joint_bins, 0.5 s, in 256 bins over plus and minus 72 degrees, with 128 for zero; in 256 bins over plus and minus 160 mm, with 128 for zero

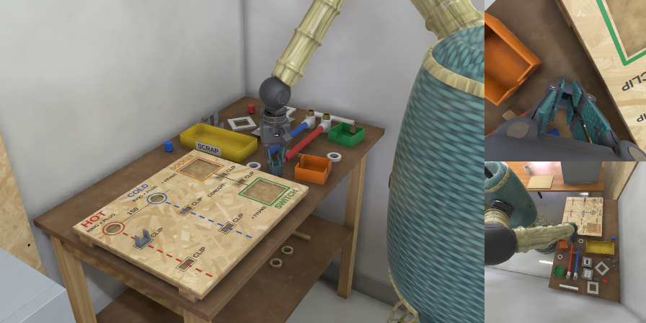R joints 131 31 21 124 -76 -38 -65, 599 -235 28, 0 -1 -100, 78 62 -1, 15. Torso joints 615. Base. Camera 10 809 739, 48 -72 -50, -84 -54 -3

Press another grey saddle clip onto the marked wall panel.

131 129 129 129 131 126 126 0 128 128 128 128
